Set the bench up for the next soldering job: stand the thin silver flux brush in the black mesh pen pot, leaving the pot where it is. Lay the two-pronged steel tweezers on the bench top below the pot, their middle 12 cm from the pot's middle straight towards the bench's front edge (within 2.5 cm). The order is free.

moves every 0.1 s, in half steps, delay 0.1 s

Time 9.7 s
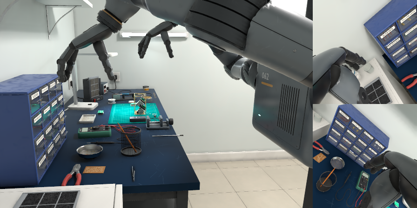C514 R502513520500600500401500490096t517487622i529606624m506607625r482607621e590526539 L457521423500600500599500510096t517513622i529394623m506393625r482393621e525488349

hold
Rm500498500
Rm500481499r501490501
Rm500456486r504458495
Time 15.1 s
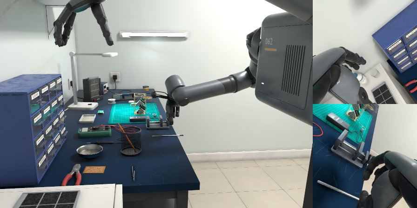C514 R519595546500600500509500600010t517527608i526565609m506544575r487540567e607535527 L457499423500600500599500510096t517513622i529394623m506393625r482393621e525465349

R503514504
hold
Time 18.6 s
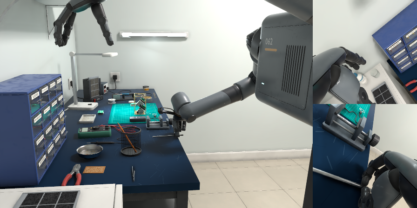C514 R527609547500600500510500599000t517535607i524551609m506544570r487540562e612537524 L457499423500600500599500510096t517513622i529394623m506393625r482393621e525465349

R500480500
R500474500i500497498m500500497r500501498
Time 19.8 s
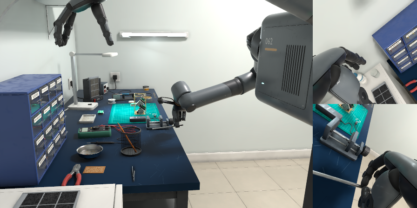C514 R526597547501600503507497600000t517535607i524551609m506545565r487542558e614533526 L457499423500600500599500510096t517513622i529394623m506393625r482393621e525465349

R473462477517476495500
R470456473521474492500
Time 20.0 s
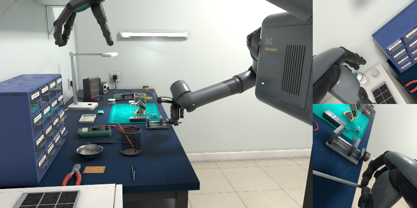C514 R523593544503599511497489599000t517535607i524551609m506545565r487542558e611531528 L457499423500600500599500510096t517513622i529394623m506393625r482393621e525465349

R470454473523474492500e468472524
R468454473523472494500
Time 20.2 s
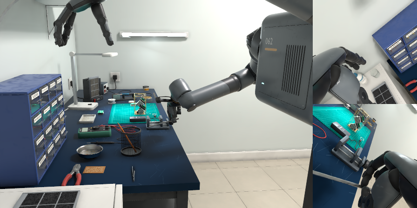C514 R521589542504598518489483598000t517535607i524551609m506545565r487542558e609530529 L457499423500600500599500510096t517513622i529394623m506393625r482393621e525465349

R468454471523472492500
R470454471523472492500
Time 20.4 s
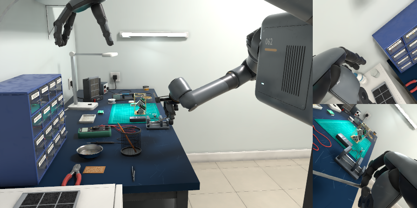C514 R516582539504595529475473593000t517535607i524551609m506545565r487542558e604525533 L457499423500600500599500510096t517513622i529394623m506393625r482393621e525465349

R470454473523472492500
R470456473523472492500
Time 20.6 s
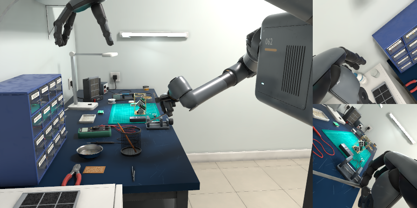C514 R513577536504592538464465587000t517535607i524551609m506545565r487542558e600522535 L457499423500600500599500510096t517513622i529394623m506393625r482393621e525465349

R470458473523472494500e466466515
R470460473523472494500e466462515
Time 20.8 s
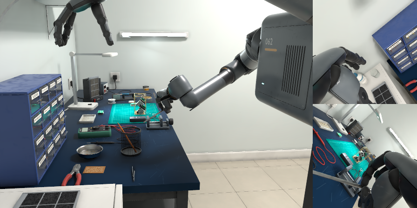C514 R510572533501588547454459579000t517535607i524551609m506545565r487542558e596519536 L457498423500600500599500510096t517513622i529394623m506393625r482393621e525465349

R470462473521472492500
R470464473521472492500
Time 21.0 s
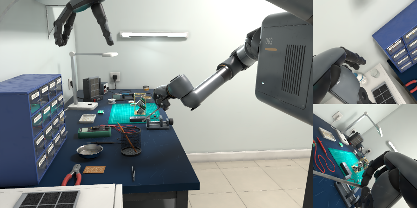C514 R506568531498584554445454570000t517535607i524551609m506545565r487542558e592515538 L457499423500600500599500510096t517513622i529394623m506393625r482393621e525465349

R472466473523472492500
R472468473523472492500
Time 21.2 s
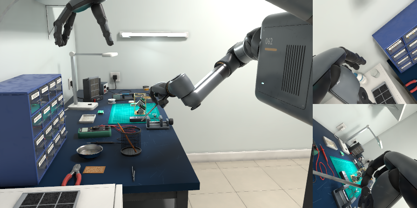C514 R504565529496580559438451562000t517535607i524551609m506545565r487542558e591513538 L457499423500600500599500510096t517513622i529394623m506393625r482393621e525465349

R470472473523472492500
R470474473523472492500
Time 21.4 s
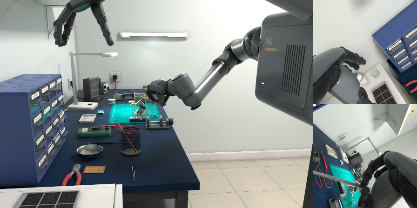C514 R500561525490573567429448547000t517535607i524551609m506545565r487542558e586509539 L457499423500600500599500510096t517513622i529394623m506393625r482393621e525465349

R473476475523472494500
R473478475521472494500
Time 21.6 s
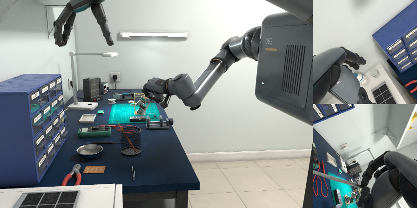C514 R497558523486569571424446538000t517535607i524551609m506545565r487542558e585508539 L457499423500600500599500510096t517513622i529394623m506393625r482393621e525465349

R473480475521472492500
R473482475523472492500
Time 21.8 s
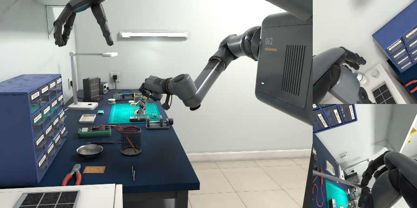C514 R493555520479562576419446521000t517535607i524551609m506545565r487542558e582505539 L457499423500600500599500510096t517513622i529394623m506393625r482393621e525465349

R473484477523472492500
R473486477523472492500
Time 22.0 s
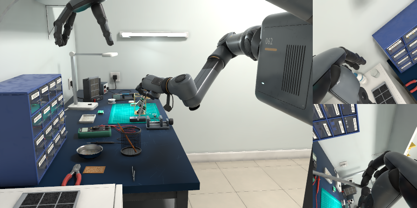C514 R490553517472555578415447507000t517535607i524551609m506545565r487542558e580503539 L457499423500600500599500510096t517513622i529394623m506393625r482393621e525465349

R473490475523472492500
R471490475521472494500
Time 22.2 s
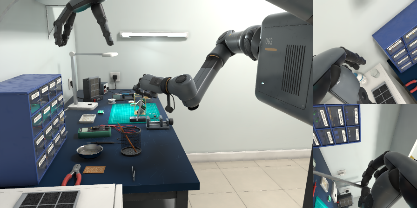C514 R488552515467551580414449497000t517535607i524551609m506545565r487542558e580502539 L457499423500600500599500510096t517513622i529394623m506393625r482393621e525465349

R471492477521472494500
R474494479523472492500
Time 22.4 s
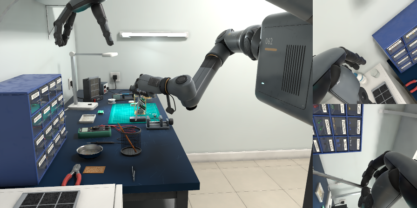C514 R483551512458543580414453480000t517535607i524551609m506545565r487542558e578500539 L457499423500600500599500510096t517513622i529394623m506393625r482393621e525465349

R473492477523472492500
R473492477523470492500
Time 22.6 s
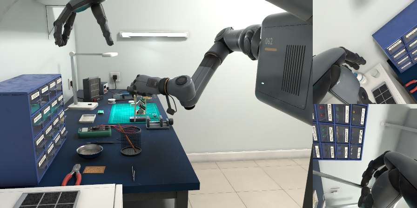C514 R481550510453539579415457470000t517535607i524551609m506545565r487542558e578499539 L457499423500600500599500510096t517513622i529394623m506393625r482393621e525465349

R474494479523470492500
R474492479523472492500t500503500i500496498
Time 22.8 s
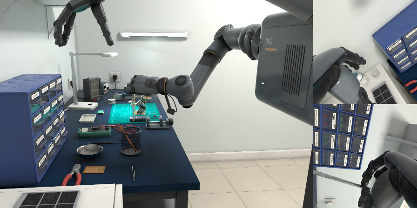C514 R477549507443532576419465454000t517535607i524551609m506545565r487542558e576495539 L457499423500600500599500510096t517513622i529394623m506393625r482393621e525465349

R474494479521474492500
R479514486517478495500
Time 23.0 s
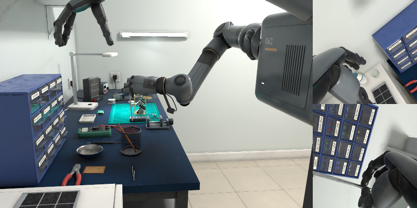C514 R474548505438529573422470446000t517536607i524551609m506545565r487542558e576493538 L457499423500600500599500510096t517513622i529394623m506393625r482393621e525465349

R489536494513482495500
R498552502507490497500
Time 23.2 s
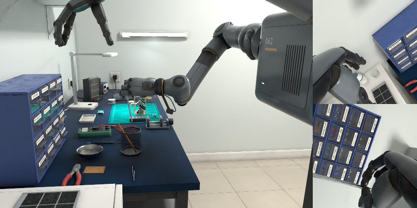C514 R472550503433525570426475438000t517536607i524551609m506545565r487542558e576494538 L457499423500600500599500510096t517513622i529394623m506393625r482393621e525465349

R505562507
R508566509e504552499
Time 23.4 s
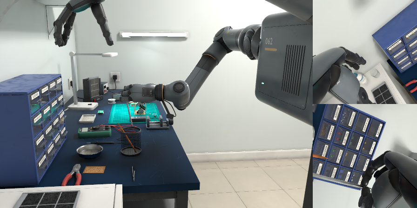C514 R473559504431525568427477435000t517536607i524551609m506545565r487542558e577502539 L457499423500600500599500510096t517513622i529394623m506393625r482393621e525465349

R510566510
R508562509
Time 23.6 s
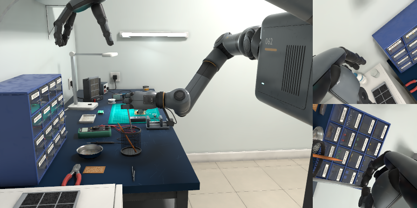C514 R474566505431525568427477435000t517537607i524549608m506545565r487542558e577507538 L457499423500600500599500510096t517513622i529394623m506393625r482393621e525465349

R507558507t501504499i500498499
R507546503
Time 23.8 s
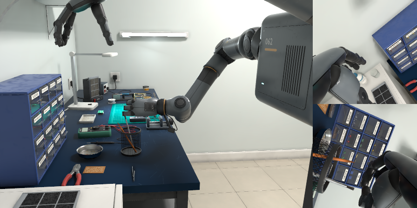C514 R474572506431525568427477435000t517537607i524549608m506545565r487542558e578512538 L457499423500600500599500510096t517513622i529394623m506393625r482393621e525465349

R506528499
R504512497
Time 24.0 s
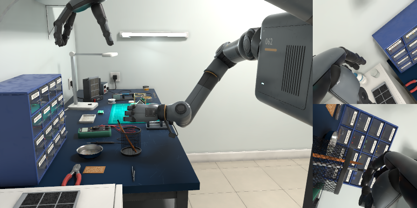C514 R475576506431525568427477435000t517538607i524549608m506545565r487542558e578515537 L457499423500600500599500510096t517513622i529394623m506393625r482393621e525465349

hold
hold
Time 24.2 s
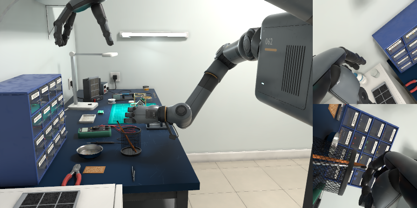C514 R475576506431525568427477435000t517538607i524549608m506545565r487542558e578515537 L457499423500600500599500510096t517513622i529394623m506393625r482393621e525465349

R502496500t501501500i500499500
R505480495t501500500i500501500m500500501r500500501
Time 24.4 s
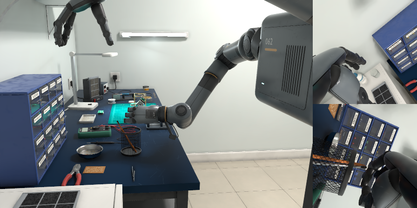C514 R475576506431525568427477435000t517538607i524549608m506545565r487542558e578515537 L457499423500600500599500510096t517513622i529394623m506393625r482393621e525465349

R510464488t500495501i501508501m500499505r500499504
R514460477491504498500t500491501i501514500m500500506r500498507
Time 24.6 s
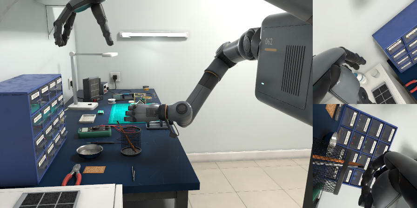C514 R476573505431525568427477435000t517537607i524550608m506545566r487542559e578514538 L457499423500600500599500510096t517513622i529394623m506393625r482393621e525465349

R512466469485510495500t500490501i502514501m500500506r500498507
R507484464478514490500m500500505
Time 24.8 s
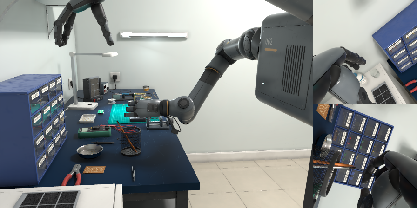C514 R477569502433529569426475438004t517532608i525560609m506544571r487540564e579511538 L457499423500600500599500510096t517513622i529394623m506393625r482393621e525465349

R503502463471514489500t500497499r500500502
R503510463469516490500i500501500
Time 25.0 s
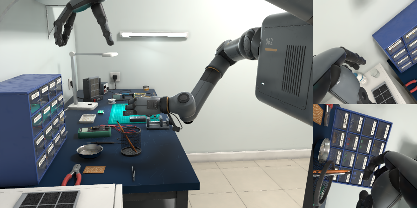C514 R478568498438538569421473445010t517528608i526565609m506544574r487540566e579512538 L457498423500600500599500510096t517513622i529394623m506393625r482393621e525465349

R503510463469516488500
R503510463471516487500e488538488
